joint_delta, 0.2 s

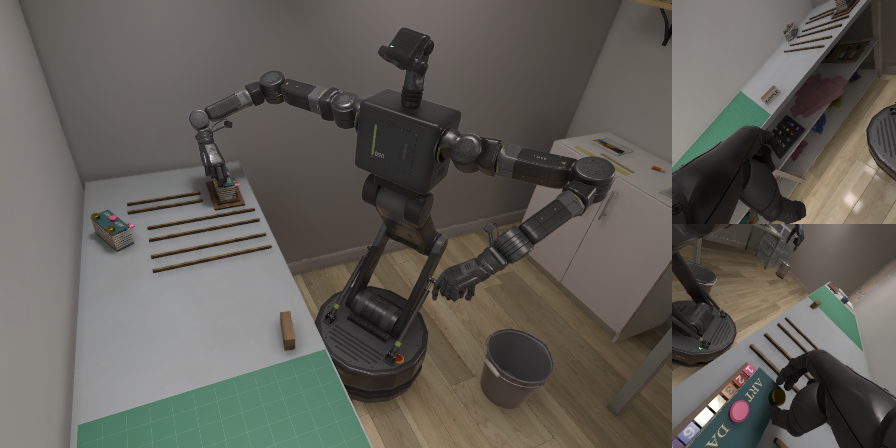R joints 68 91 -88 68 137 -77 -105, 303 -582 923, 0 1 -100, 34 94 1, 30, tips 15 24 125, 24 69 126, 7 69 125, -10 40 66, -21 39 60. L joints 43 100 -59 118 115 -42 -44, 327 376 967, 0 0 -100, -64 77 0, 52, tips 15 -1 124, 15 -93 125, 6 -44 74, -9 -40 66, -21 -39 60. Torso joints 337. Base. Camera 1196 576 1811, -66 -45 -61, -60 80 6

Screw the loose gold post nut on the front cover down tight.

R514407528402396310288501t500500500i500500500m500500500l500500500 L500501499501501501499501t500500500m500500500r500500500l500500500 B500500500
